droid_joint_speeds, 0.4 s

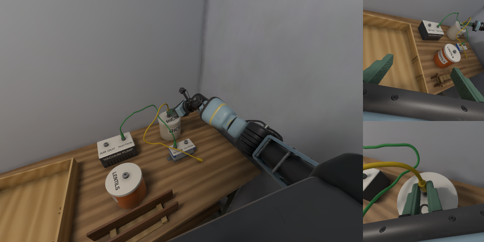R joints 70 21 -51 40 -87 41 -49, 730 -194 170, 63 56 -53, 66 -75 -1, 13. L joints -25 37 64 135 -81 80 -9, 270 433 304, 72 -46 -51, -35 -89 30, 110. Torso joints 520. Base. Head -20 39. Camera 87 -29 636, 73 -27 -63, -34 -94 0

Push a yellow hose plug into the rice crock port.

[0.00, -0.03, -0.01, -0.07, 0.00, 0.01, -0.03, 1.00, 0.00, 0.01, 0.00, 0.00, 0.00, 0.00, 0.01, 0.00, -0.001, 0.000, 0.000, 0.000, 0.00, 0.00]
